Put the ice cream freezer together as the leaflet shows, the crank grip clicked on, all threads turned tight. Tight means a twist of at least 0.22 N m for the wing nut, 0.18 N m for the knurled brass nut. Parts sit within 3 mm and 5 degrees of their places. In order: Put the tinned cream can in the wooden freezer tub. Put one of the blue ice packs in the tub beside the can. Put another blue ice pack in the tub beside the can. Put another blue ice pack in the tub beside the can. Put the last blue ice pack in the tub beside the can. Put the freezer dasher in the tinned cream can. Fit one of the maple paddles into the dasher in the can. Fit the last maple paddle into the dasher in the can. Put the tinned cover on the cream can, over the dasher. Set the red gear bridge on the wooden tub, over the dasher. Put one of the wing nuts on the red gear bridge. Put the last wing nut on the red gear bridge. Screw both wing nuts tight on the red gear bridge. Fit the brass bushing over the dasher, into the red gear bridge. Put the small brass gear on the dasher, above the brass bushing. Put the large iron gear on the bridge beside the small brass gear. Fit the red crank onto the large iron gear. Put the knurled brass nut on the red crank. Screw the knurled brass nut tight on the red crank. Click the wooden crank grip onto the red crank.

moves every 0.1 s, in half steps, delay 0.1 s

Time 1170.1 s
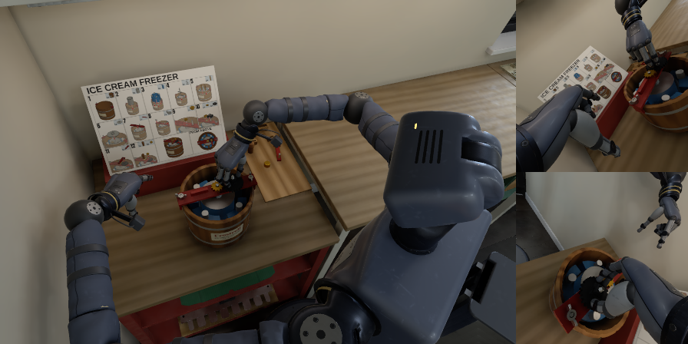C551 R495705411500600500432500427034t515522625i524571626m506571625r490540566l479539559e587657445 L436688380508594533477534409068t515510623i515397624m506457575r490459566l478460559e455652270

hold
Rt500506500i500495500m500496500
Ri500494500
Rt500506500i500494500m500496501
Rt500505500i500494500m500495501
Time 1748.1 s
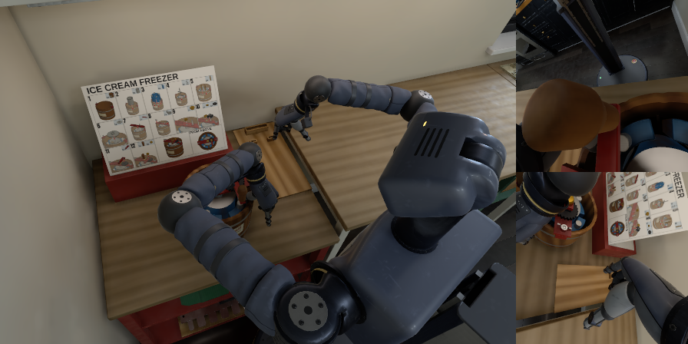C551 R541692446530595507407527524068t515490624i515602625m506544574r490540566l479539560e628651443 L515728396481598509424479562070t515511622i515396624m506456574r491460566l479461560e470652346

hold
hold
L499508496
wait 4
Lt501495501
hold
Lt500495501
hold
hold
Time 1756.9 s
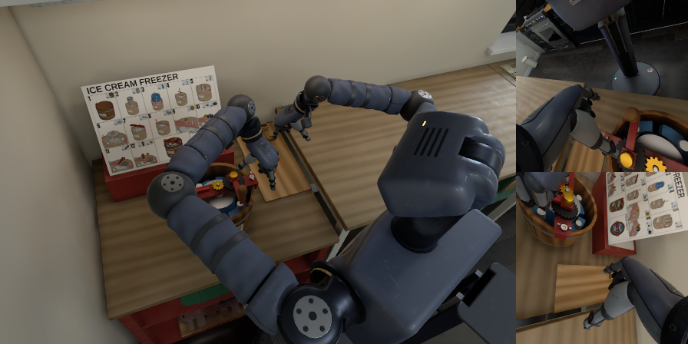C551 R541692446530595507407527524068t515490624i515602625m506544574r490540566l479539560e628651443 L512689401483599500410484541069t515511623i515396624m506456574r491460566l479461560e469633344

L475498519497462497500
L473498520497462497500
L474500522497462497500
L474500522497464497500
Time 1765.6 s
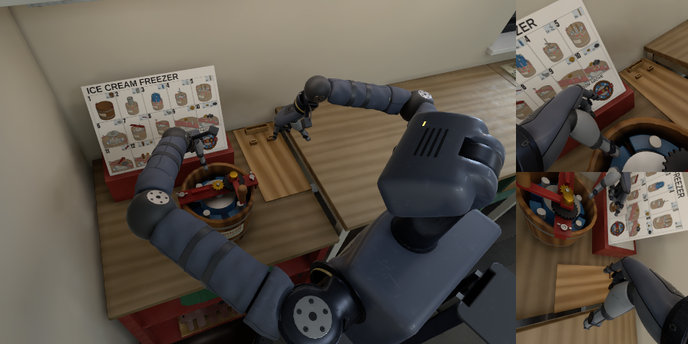C551 R541692446530595507407527524068t515490624i515602625m506544574r490540566l479539560e628651443 L470707436530595505519499402069t515511623i515396624m506456574r491460566l479461560e461635334

L499528496502500499500
L499536498
L499536498
L500536500
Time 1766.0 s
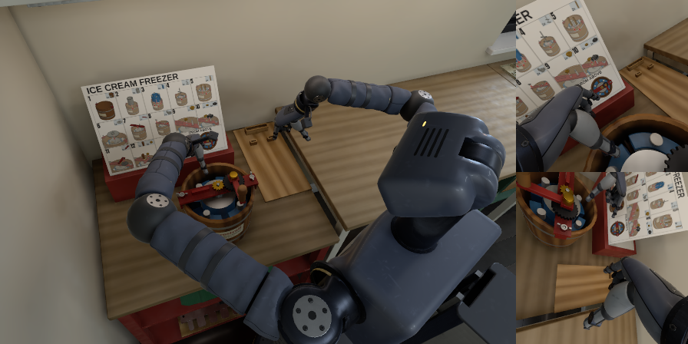C551 R541692446530595507407527524068t515490624i515602625m506544574r490540566l479539560e628651443 L470713436530595506519500402069t515511623i515396624m506456574r491460566l479461560e461640334

L500534500
L502534499
L500530500
L500524500e504508507
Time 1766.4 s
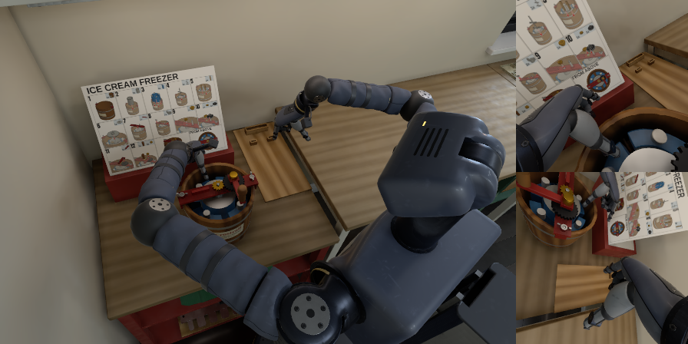C551 R541692446530595507407527524068t515490624i515602625m506544574r490540566l479539560e628651443 L470719436530595506519500402069t515511623i515396624m506456574r491460566l479461560e461644335

L500518500e504506505
L500512500
L500510500
hold
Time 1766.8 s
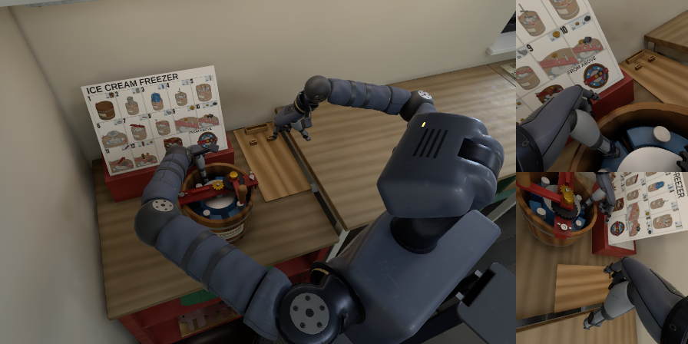C551 R541692446530595507407527524068t515490624i515602625m506544574r490540566l479539560e628652443 L470724436530595506519500402069t515511623i515396624m506456574r491460566l479461560e462646336

hold
L500500500
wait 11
L500502500
L500504500
L500506500
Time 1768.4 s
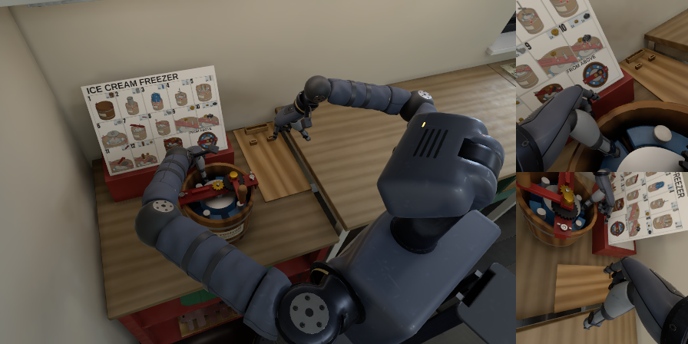C551 R541692446530595507407527524068t515490624i515602625m506544574r490540566l479539560e628652443 L470725436530595506519500402069t515511623i515396624m506456574r491460566l479461560e462647336

L500506500
L502508499
L501510497
L501510497t500498501
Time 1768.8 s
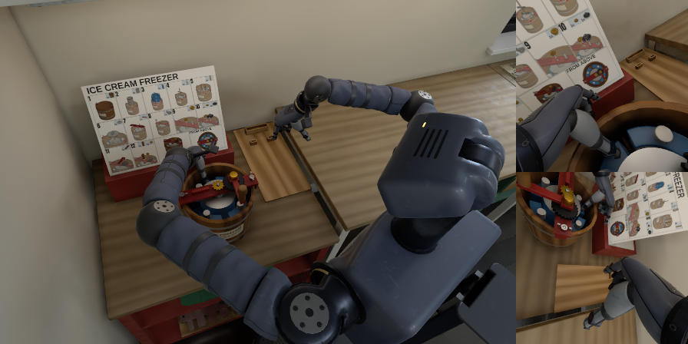C551 R541692446530595507407527524068t515490624i515602625m506544574r490540566l479539560e628652443 L469725436530595506520500402071t515512623i515396624m506456574r491460566l479461560e462647336

hold
L499510498
Lt500497501
L497508499t499497501
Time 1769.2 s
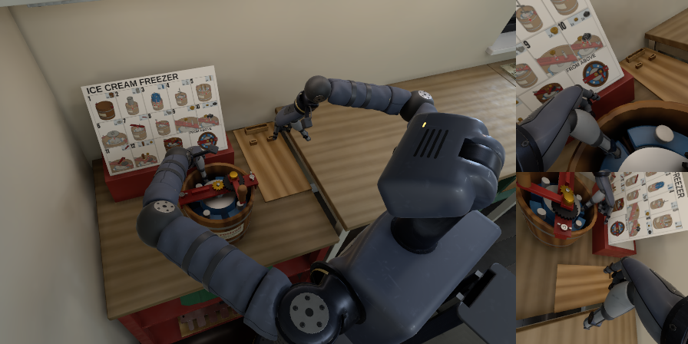C551 R541692446530595507407527524068t515490624i515602625m506544574r490540566l479539560e628652443 L469725436530595505519499402070t516512623i515396624m506456574r491460566l479461560e462648336

L497508499t498497501
L496508499
L495508497t497496501
Lt496496501
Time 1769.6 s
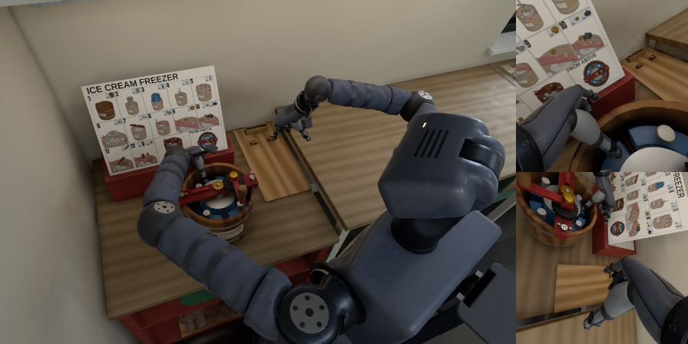C551 R541692446530595507407527524068t515490624i515602625m506544574r490540566l479539560e628652443 L469725436530595505520499402071t518512623i515396624m506456574r491460566l479461560e462648336

hold
Lt495496501
Lt495496501
Lt494495501
L497508499
Lt494495501
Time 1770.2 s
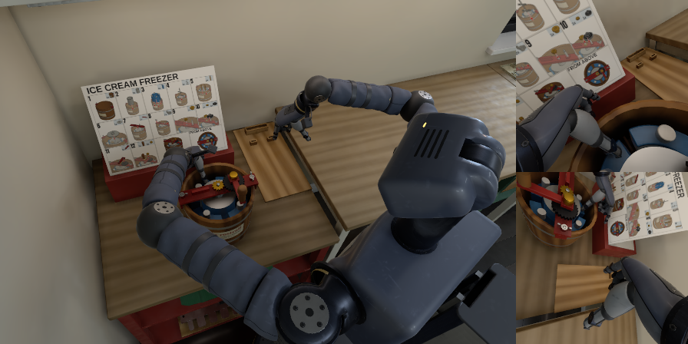C551 R541692446530595507407527524068t515490624i515602625m506544574r490540566l479539560e628652443 L468725436530595505520499402070t517511623i515396624m506456574r491460566l479461560e462648336

L496508501t493495501
hold
hold
L496510499t494495501
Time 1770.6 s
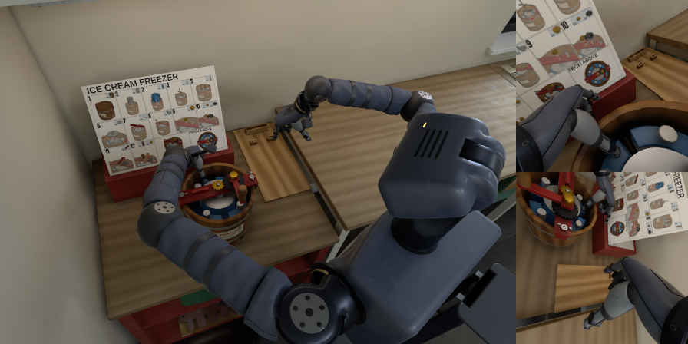C551 R541692446530595507407527524068t515490624i515602625m506544574r490540566l479539560e628652443 L468725436530595505520499402070t515511623i515396624m506456574r491460566l479461560e462649336

hold
hold
L497508497
hold
L497506499
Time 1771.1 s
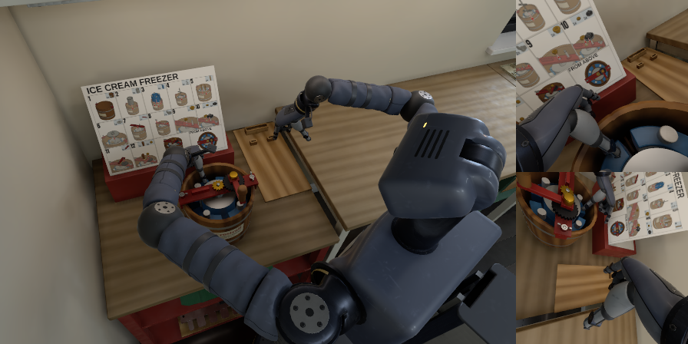C551 R541692445529595507407527524068t515490624i515602625m506544574r490540566l479539560e628652443 L468725436530595505520499402069t515511624i515396624m506456574r491460566l479461560e462649336

hold
L497506499
L497506499
L497504499
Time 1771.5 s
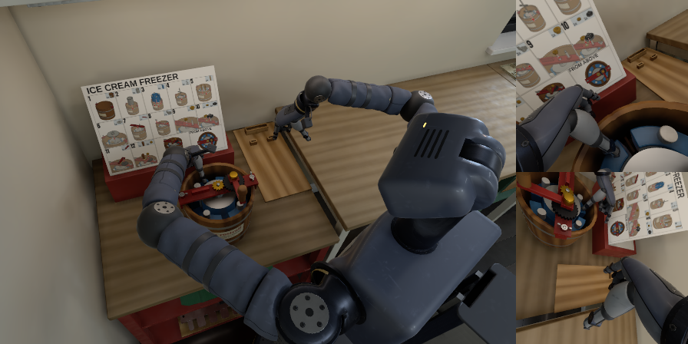C551 R541692446530595507407527524068t515490624i515602625m506544574r490540566l479539560e628652443 L468725436530595505520499402068t514510624i515396624m506456574r491460566l479461560e462648336

hold
L497504499
Lt496497500
L497502499
L499500498t497498500
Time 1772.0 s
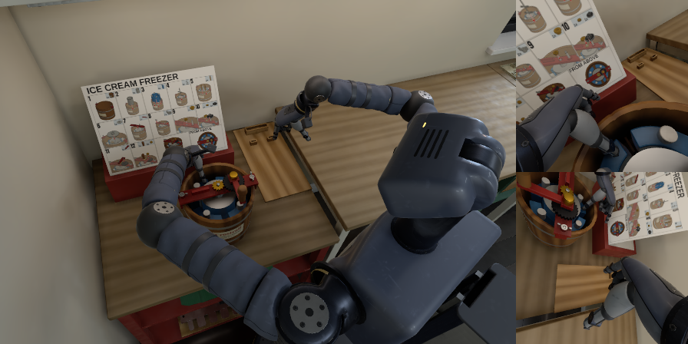C551 R541692446530595507407527524068t515490624i515602625m506544574r490540566l479539560e628652443 L468724436530595506520500402067t513509624i515396624m506456574r491460566l479461560e462648336

L499500498t498499500
L500496500t499500500
L504488499t501501500
L508482497500500500500t503502500
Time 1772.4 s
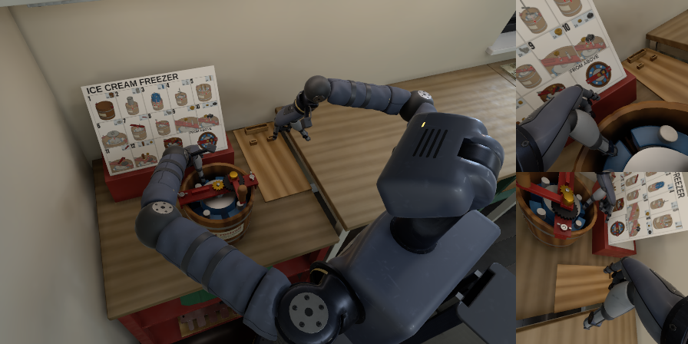C551 R541692446530595507407527524068t515490624i515602625m506544574r490540566l479539560e628652443 L468724436530595506520500402066t511508624i515396624m506456574r491460566l479461560e462648336

L508474497t504502500
L506468500
L504466501
L504464499e499468498
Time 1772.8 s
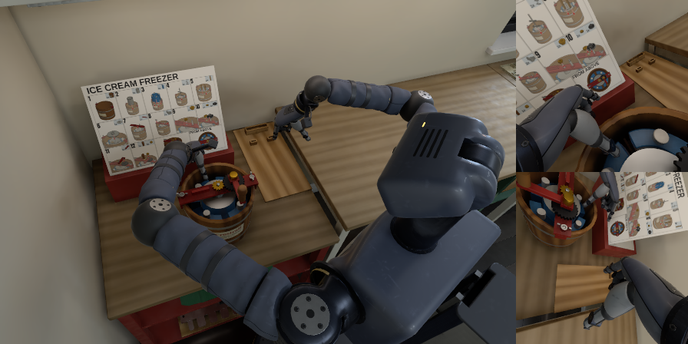C551 R541692446530595507407527524068t515490624i515602625m506544574r490540566l479539560e628652443 L469718436530595506520500402069t515510624i515396624m506456574r491460566l479461560e461644335

L502464499
L502464499
L500468500
L498470501
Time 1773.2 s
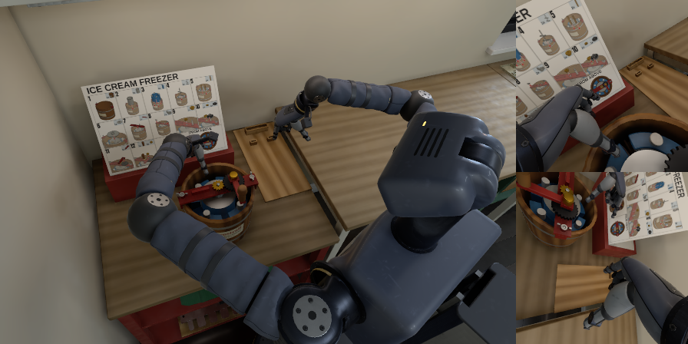C551 R541692446530595507407527524068t515490624i515602625m506544574r490540566l479539560e628651443 L470710435530595506520500402069t515510624i515396624m506456574r491460566l479461560e461638334

L500480500
hold
hold
hold
L499516498
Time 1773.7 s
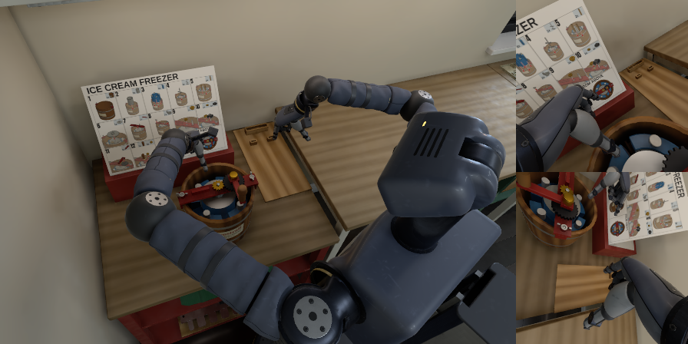C551 R541692446530595507407527524068t515490624i515602625m506544574r490540566l479539560e628651443 L470707436530595506520500402069t515510624i515396624m506456574r491460566l479461560e461635333

L499530496
L499536496
L497534499
L500536500
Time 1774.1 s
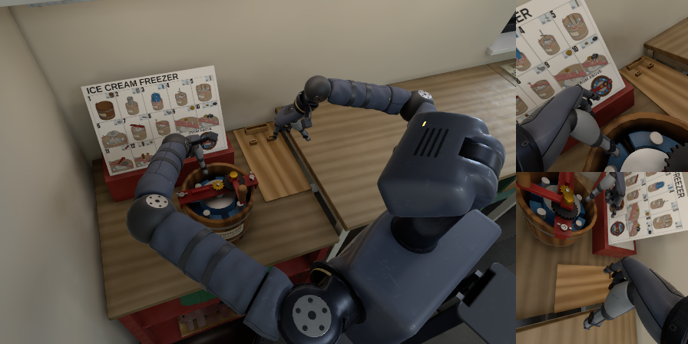C551 R541692446530595507407527524068t515490624i515602625m506544574r490540566l479539560e628651443 L469712435530595506520500402069t515510624i515396624m506456574r491460566l479461560e461639334

L500536500
L502534499
L500528500e504512507
L500522500
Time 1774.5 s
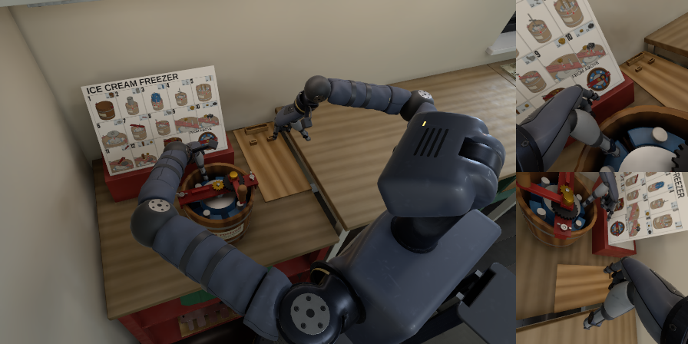C551 R541692446530595507407527524068t515490624i515602625m506544574r490540566l479539560e628651443 L469720435530595505519499402069t515510624i515396624m506456574r491460566l479461560e461644335

L500518500
L500516500
L500510500
hold
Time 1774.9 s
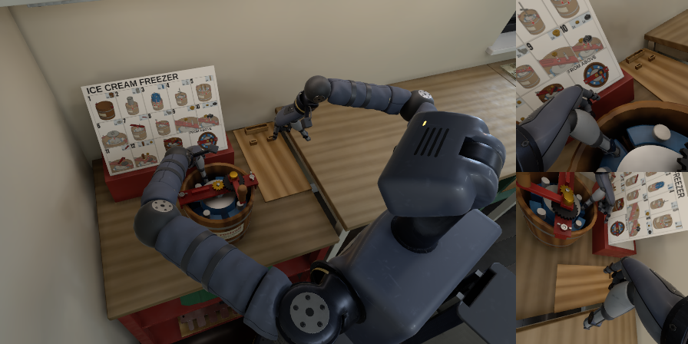C551 R541692446530595507407527524068t515490624i515602625m506544574r490540566l479539560e628651443 L469724435530595506519500402069t515510624i515396624m506456574r491460566l479461560e462646336

L500502500
hold
Lt500501500
hold
L499502498
L499504498
L502506499
L502508499t499500500
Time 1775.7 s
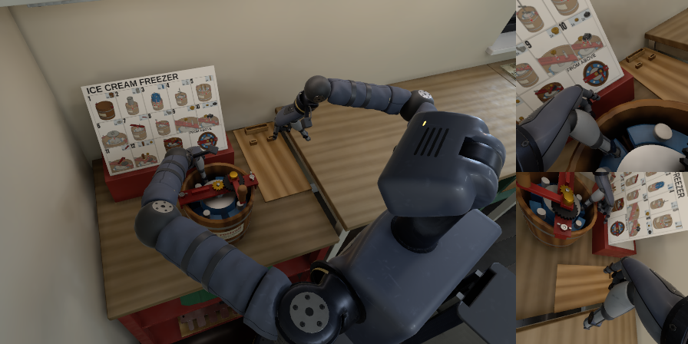C551 R541692446530595507407527524068t515490624i515602625m506544574r490540566l479539560e628651443 L469725435530595506520500402070t516511623i515396624m506456574r491460566l479461560e462647336

L502510499
L501512497
Lt499498500
hold
